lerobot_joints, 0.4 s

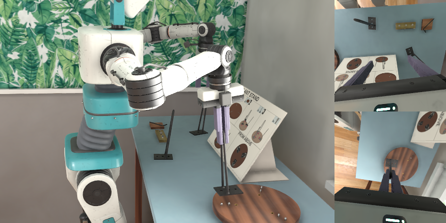R joints 114 92 -103 129 -88 93 -53, 338 -386 251, 13 0 -99, 99 1 13, 8. L joints 97 38 -86 96 96 -97 58, 478 172 274, 0 0 -100, 0 100 0, 128. Torso joints 395. Base. Camera -122 -1397 666, 26 92 -29, 97 -26 3
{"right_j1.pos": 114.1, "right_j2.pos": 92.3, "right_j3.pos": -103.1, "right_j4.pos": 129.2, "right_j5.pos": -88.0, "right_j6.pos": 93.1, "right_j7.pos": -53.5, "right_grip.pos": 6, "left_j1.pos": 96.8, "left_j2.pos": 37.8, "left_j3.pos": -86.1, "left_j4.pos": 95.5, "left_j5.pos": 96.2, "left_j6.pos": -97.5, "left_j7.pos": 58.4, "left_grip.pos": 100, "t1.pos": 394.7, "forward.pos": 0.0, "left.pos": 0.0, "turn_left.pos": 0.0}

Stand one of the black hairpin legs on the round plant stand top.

{"right_j1.pos": 111.1, "right_j2.pos": 92.9, "right_j3.pos": -104.8, "right_j4.pos": 129.9, "right_j5.pos": -91.9, "right_j6.pos": 90.2, "right_j7.pos": -45.4, "right_grip.pos": 0, "left_j1.pos": 96.8, "left_j2.pos": 37.8, "left_j3.pos": -86.1, "left_j4.pos": 95.6, "left_j5.pos": 96.2, "left_j6.pos": -97.5, "left_j7.pos": 58.4, "left_grip.pos": 100, "t1.pos": 394.8, "forward.pos": -0.1, "left.pos": 0.0, "turn_left.pos": 0.0}
